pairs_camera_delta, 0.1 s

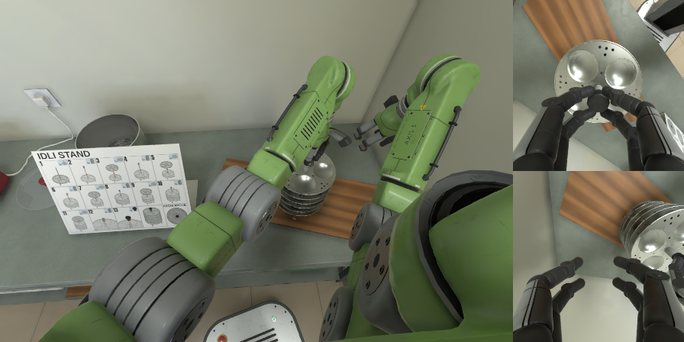R 326 -89 681, -9 31 95, -95 25 -17, 44, tips 18 -30 147, 18 30 146, -18 30 146, -18 -30 146. L 150 -41 695, 0 57 82, -68 61 -42, 9, tips 19 12 146, 18 -13 146, -18 -11 145, -18 10 145. Base. Camera 799, 0 -57 -82

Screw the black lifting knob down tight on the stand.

R: position x=+0 y=+0 z=+0 grip=-1 thumb thumb_x=+0 thumb_y=+1 thumb_z=+0 index index_x=+0 index_y=-1 index_z=+0 middle middle_x=+0 middle_y=+0 middle_z=+0 ring ring_x=+0 ring_y=+0 ring_z=+0 | L: position x=+0 y=+2 z=+1 rotation rx=+0.0 ry=+17.6 rz=+25.5 grip=-9 thumb thumb_x=+0 thumb_y=-9 thumb_z=-4 index index_x=+0 index_y=+14 index_z=-6 middle middle_x=+0 middle_y=+11 middle_z=-5 ring ring_x=+0 ring_y=-11 ring_z=-5 | base forward=+0 left=+0 turn_left=+0.0
